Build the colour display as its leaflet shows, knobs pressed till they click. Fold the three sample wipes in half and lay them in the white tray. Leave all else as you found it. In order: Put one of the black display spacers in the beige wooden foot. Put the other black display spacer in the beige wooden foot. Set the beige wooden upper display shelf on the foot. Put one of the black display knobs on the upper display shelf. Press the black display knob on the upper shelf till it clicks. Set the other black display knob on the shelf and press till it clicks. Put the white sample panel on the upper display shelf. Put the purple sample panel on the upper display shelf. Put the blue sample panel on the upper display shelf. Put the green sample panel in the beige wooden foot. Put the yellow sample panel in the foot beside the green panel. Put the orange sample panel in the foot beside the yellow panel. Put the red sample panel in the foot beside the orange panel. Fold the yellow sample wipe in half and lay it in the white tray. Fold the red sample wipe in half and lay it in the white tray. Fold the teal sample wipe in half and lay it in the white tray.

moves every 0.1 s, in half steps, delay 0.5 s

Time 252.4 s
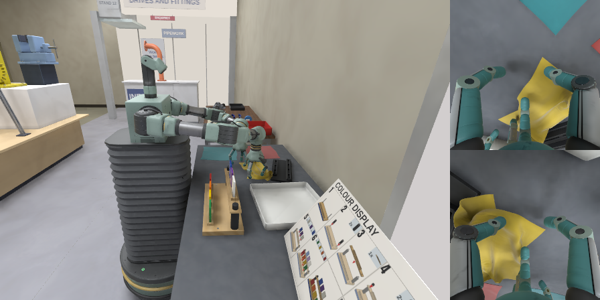C522 R548649529500600500401500512072t500456646i538522646m462522647e504573475 L530649568500600500537500593073t500544647i538477646m461478646e491587627

L496512502
Rm499501500 L498510502
L498508502i501500501
R498506498 L498506502m499499501
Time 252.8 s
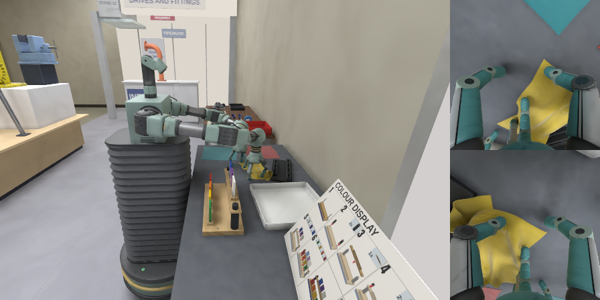C522 R548653529500600500401500512072t500456646i538522646m462522647e504575475 L530653568500600500537500593073t500544647i538477646m461478646e490589626

Rt500500501i500500501 Lt500501500
R498506498m498502501
Rt500500501 Lm499499501
hold
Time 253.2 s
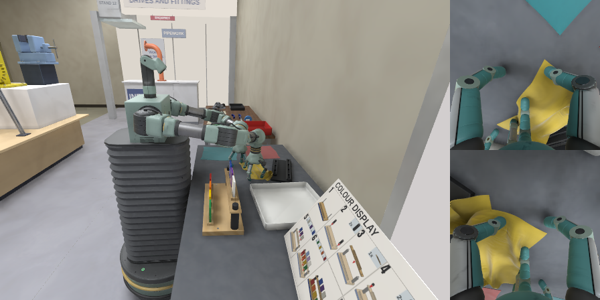C522 R547653529500600501401500512071t500456646i538522646m463521646e504576476 L530653568501600500537500593073t500545646i539477646m461478646e490589626

Rm498502501
hold
Ri501499501
Lt500501501m499499502
Rt500509500i493495500m506496501 Lt500492500i493505500m507504500
Rt500513500i490493500m510494501 Lt500488500i490506500m510506500
Rt500513499m510494500 L496506500t500488500i489506500m511506500
Rt500514499i489494499m500500499 Lt500487500i489506500m499500500
R498506494t500511499i489494499 Lt500487500i489506500
Rt500507498i492495497m512493497 Lt500495499i496502499m506504499
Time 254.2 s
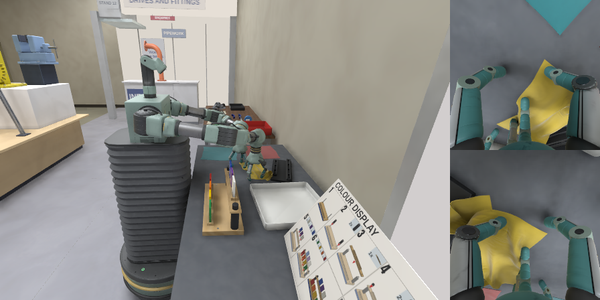C522 R547653529501600500401501512071t500456647i538523647m463522646e504576476 L530653568501600499536500593073t500545647i539477647m462478646e490589626

R494506496t500513495i485491493m523486494 Lt500487495i488507494m518512495
Rt500519491i480488488m529482489 L492506495t500480491i480512489m528517490
R494504496t500516493i483490491m523486490 L494504500t500480492i480512489m528516489
R496502498t500511496i489494495m515491494 Lt500487495i486508493m519510492
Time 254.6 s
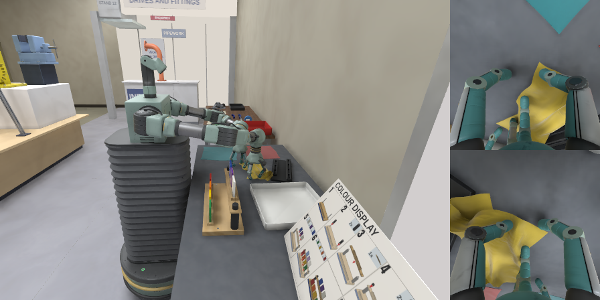C522 R547653530500600501401500512052t500470647i528516647m465521647e504576476 L530653568501600500536500593056t500535647i528484647m465479647e490589626

Rt500508498i492496498 L498498502t500492499i492504498m509505497
R496496500 Lt500511507i515491510m489493509
R496498500t500510497i490495496m509495496 L498498500t500507505i507496507m494496506
Rt500511495i489494495m511494495 Lt500496499i495503499m507504499
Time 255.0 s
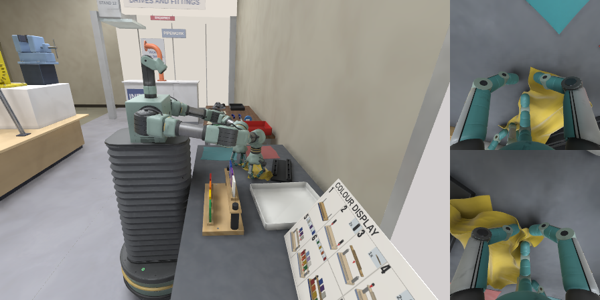C522 R548654529501600500401500512016t500484642i511506640m482510642e504576476 L530654568501600500537500593026t500521643i514492642m477487643e490589626

Rt500513494i488493494m512494494 Lt500485494i478513487m520512489
Rt500513494i487493493m513493493 Lt500485494m519511489
Ri488493493m512494493 Lt500508504i510494506m492494506
Rt500508497i493496497m507496497 Lt500516505i515491506m487491506
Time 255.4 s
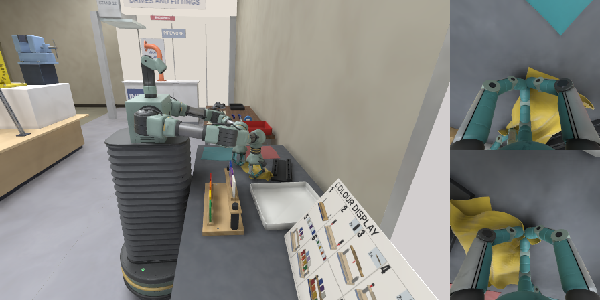C522 R548654529501600500401501512005t500488642i507504639m489506640e504576476 L530654568500600500537500593004t500512642i506497640m490494640e490590626

Rt500506498i496497499m504498498 Lt500518505
Rt500503499i499499500m501500500 Lt500517504i509494502m489493503
Rt500502500i500500501m499501501 Lt500513503i507496501m491495502
Rt500501500i502501502m498501501 Lt500511503i505496501m492496502
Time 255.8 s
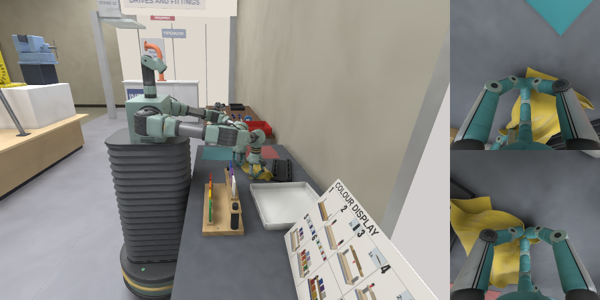C522 R548654529501600500401501512004t500490644i506504641m489506642e504576476 L530654568500600500537500593000t500508642i504498641m493498641e490590626

Rt500500501i503501502m497502501 Li504497501m493496502
Ri503500502m497502502
Rt500499501 Lt500509504m495497503
Ri502500501m498501501
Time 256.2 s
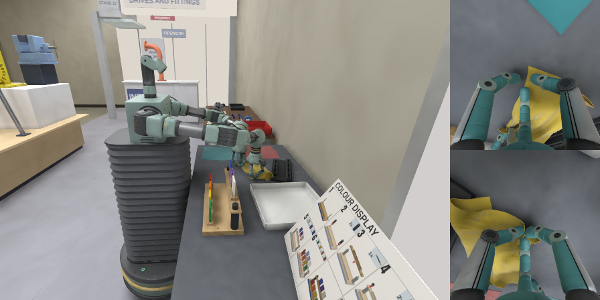C522 R548653529501600500401501512005t500489645i507504642m489506643e504576476 L529653568500600500537500593022t500520645i516491646m485491645e490589626

Li501500501
Ri502501501m498501501 Li498501500
Lm495497502
Rt500498501 Lt500507503
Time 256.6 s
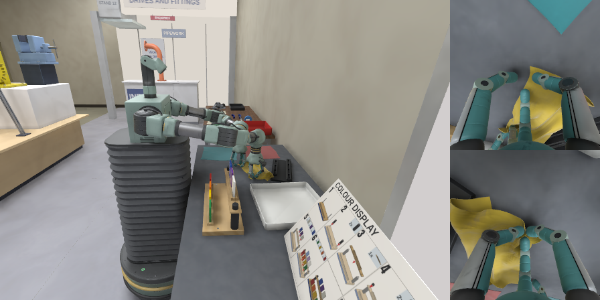C522 R548653529501600500401501512009t500490645i509506645m486508645e504576476 L529653568500600500537500593031t500523646i521488647m480489646e490589626

hold
Rm498501501 Li499501500
Rt500499501 Lt500507502
Rt500504499i495497498m505497498 Lm496498502
Rt500510495i488492492m513493493
Rt500516490i480488486m520488487
Rt500516491m517490489 Lt500506501m496498501
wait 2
